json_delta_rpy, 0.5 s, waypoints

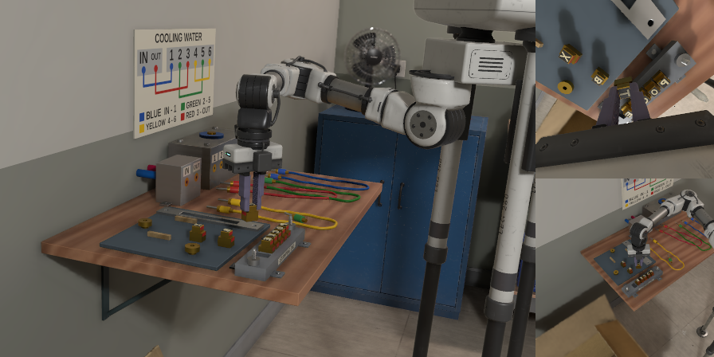R 647 78 94, -1 0 -100, -92 -40 1, 17. Base. Camera 847 1292 470, -18 -95 -25, -98 17 6

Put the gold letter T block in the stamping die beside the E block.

{"arm": {"position": {"x": -5.3, "y": 49.1, "z": -0.3}, "rotation": {"roll": 0.0, "pitch": -0.2, "yaw": 63.3}, "grip": 0.12}, "base": {"forward": -0.5, "left": 0.0, "turn_left": 0.0}}
